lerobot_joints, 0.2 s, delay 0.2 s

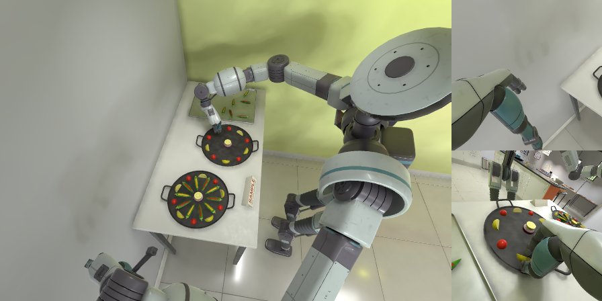R joints 91 36 -92 69 118 -89 -102, 685 -198 885, -10 -7 -99, -69 72 2, 5, tips 21 40 153, 24 77 155, 9 54 85. L joints 35 65 11 95 65 -84 0, 638 659 1150, 0 0 -100, -100 0 0, 119, tips 21 13 152, 30 -130 154, 6 -130 154. Torso joints 522. Base. Camera 333 611 1925, 19 -54 -82, -93 -37 3
{"right_j1.pos": 90.8, "right_j2.pos": 35.8, "right_j3.pos": -92.1, "right_j4.pos": 69.0, "right_j5.pos": 118.2, "right_j6.pos": -89.1, "right_j7.pos": -102.2, "right_grip.pos": 4, "right_thumb_x.pos": 21.3, "right_thumb_y.pos": 40.3, "right_thumb_z.pos": 152.6, "right_index_x.pos": 23.5, "right_index_y.pos": 76.8, "right_index_z.pos": 154.8, "right_middle_x.pos": 9.0, "right_middle_y.pos": 54.2, "right_middle_z.pos": 84.8, "left_j1.pos": 35.3, "left_j2.pos": 64.9, "left_j3.pos": 11.1, "left_j4.pos": 95.3, "left_j5.pos": 65.3, "left_j6.pos": -83.9, "left_j7.pos": 0.1, "left_grip.pos": 100, "left_thumb_x.pos": 21.4, "left_thumb_y.pos": 13.5, "left_thumb_z.pos": 151.9, "left_index_x.pos": 29.9, "left_index_y.pos": -129.6, "left_index_z.pos": 153.6, "left_middle_x.pos": 5.8, "left_middle_y.pos": -130.1, "left_middle_z.pos": 154.5, "t1.pos": 522.4, "forward.pos": 0.0, "left.pos": 0.0, "turn_left.pos": 0.0}

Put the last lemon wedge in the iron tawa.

{"right_j1.pos": 91.7, "right_j2.pos": 36.5, "right_j3.pos": -91.3, "right_j4.pos": 70.4, "right_j5.pos": 118.5, "right_j6.pos": -90.1, "right_j7.pos": -101.0, "right_grip.pos": 6, "right_thumb_x.pos": 22.2, "right_thumb_y.pos": 38.3, "right_thumb_z.pos": 153.2, "right_index_x.pos": 23.2, "right_index_y.pos": 76.9, "right_index_z.pos": 154.8, "right_middle_x.pos": 9.0, "right_middle_y.pos": 54.2, "right_middle_z.pos": 86.8, "left_j1.pos": 35.2, "left_j2.pos": 64.9, "left_j3.pos": 11.2, "left_j4.pos": 95.3, "left_j5.pos": 65.3, "left_j6.pos": -83.9, "left_j7.pos": 0.1, "left_grip.pos": 100, "left_thumb_x.pos": 21.3, "left_thumb_y.pos": 13.5, "left_thumb_z.pos": 151.9, "left_index_x.pos": 30.0, "left_index_y.pos": -129.6, "left_index_z.pos": 153.6, "left_middle_x.pos": 5.8, "left_middle_y.pos": -130.1, "left_middle_z.pos": 154.5, "t1.pos": 522.4, "forward.pos": 0.0, "left.pos": -0.2, "turn_left.pos": 0.0}
